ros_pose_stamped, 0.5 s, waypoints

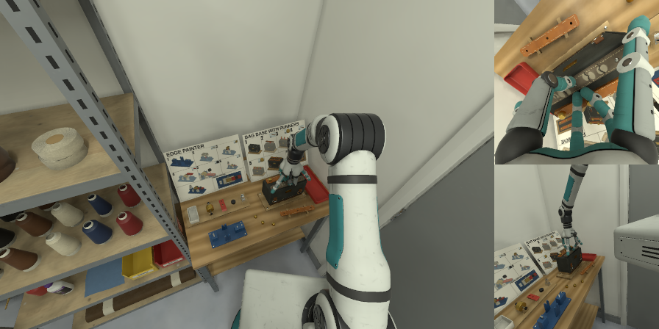R 634 62 169, -1 0 -100, 88 48 0, 15, tips 0 -16 145, 102 -33 138, 8 13 145, -8 13 145, -101 -33 139. Base. Camera 22 197 953, 66 8 -75, 12 -99 0
pose: {position: {x: 0.6338, y: 0.0616, z: 0.1687}, orientation: {x: -0.512, y: -0.859, z: 0.001, w: 0.002}}
gripper: {position: 0.0154}
thumb: {thumb_x: 0.0000, thumb_y: -0.0163, thumb_z: 0.1454}
index: {index_x: 0.1022, index_y: -0.0332, index_z: 0.1383}
middle: {middle_x: 0.0079, middle_y: 0.0132, middle_z: 0.1451}
ring: {ring_x: -0.0078, ring_y: 0.0132, ring_z: 0.1454}
little: {little_x: -0.1009, little_y: -0.0329, little_z: 0.1390}
base: {forward: 0.0000, left: 0.0000, turn_left: 0.000}

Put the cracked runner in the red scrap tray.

pose: {position: {x: 0.6466, y: 0.0429, z: 0.2014}, orientation: {x: -0.579, y: -0.815, z: 0.000, w: -0.001}}
gripper: {position: 0.0000}
thumb: {thumb_x: 0.0000, thumb_y: -0.0082, thumb_z: 0.1413}
index: {index_x: 0.0955, index_y: -0.0311, index_z: 0.1430}
middle: {middle_x: 0.0058, middle_y: 0.0074, middle_z: 0.1424}
ring: {ring_x: -0.0051, ring_y: 0.0062, ring_z: 0.1416}
little: {little_x: -0.0965, little_y: -0.0316, little_z: 0.1415}
